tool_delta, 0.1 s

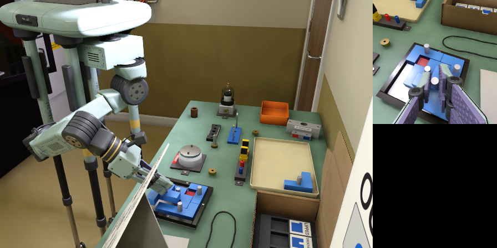R -67 513 654, 75 66 2, 3 0 -100, 12. Base. Camera 596, -1 46 89, 100 1 0

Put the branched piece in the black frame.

R497499501500500500488 B500500500
